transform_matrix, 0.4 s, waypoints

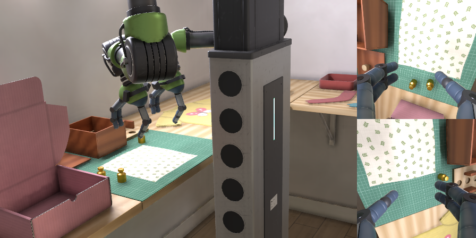R 240 -99 130, 28 2 -96, 96 -6 28, 66, tips 0 -42 145, 12 41 146, -12 41 146. L 248 78 133, 27 -3 -96, -96 -4 -27, 66, tips 0 42 146, 12 -41 146, -12 -41 146. Base. Camera -635 1081 551, 55 -78 -29, -83 -56 -6
right matrix: 0.056 0.959 0.279 0.240 0.998 -0.064 0.022 -0.099 0.039 0.277 -0.960 0.130; gripper: 0.066; thumb: 0.000 -0.042 0.145; index: 0.012 0.041 0.146; middle: -0.012 0.041 0.146
left matrix: 0.026 -0.961 0.274 0.248 -0.999 -0.036 -0.032 0.078 0.040 -0.273 -0.961 0.133; gripper: 0.066; thumb: 0.000 0.042 0.146; index: 0.012 -0.041 0.146; middle: -0.012 -0.041 0.146
base: 0.000 0.000 0.000

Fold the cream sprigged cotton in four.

right matrix: 0.031 0.999 0.012 0.237 1.000 -0.031 0.000 -0.082 0.000 0.012 -1.000 0.015
left matrix: 0.005 -1.000 0.015 0.240 -1.000 -0.005 0.001 0.096 -0.001 -0.015 -1.000 0.015
